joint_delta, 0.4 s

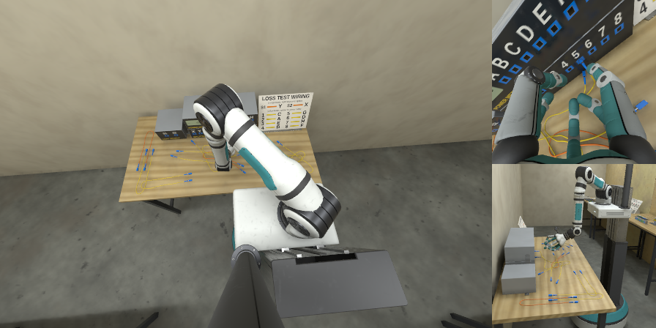R joints -44 61 117 -132 58 -1, 553 250 99, 86 -6 -51, -51 5 -86, 23, tips 0 -31 144, 46 -15 156, 8 11 137, -8 11 137, -46 -15 155. Torso joints 867. Base. Camera 2 184 950, 41 -3 -91, -8 -100 0

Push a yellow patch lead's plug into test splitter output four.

R430472440820433475506t500505489i568479474m503505496r496505496l432479473 B500500500
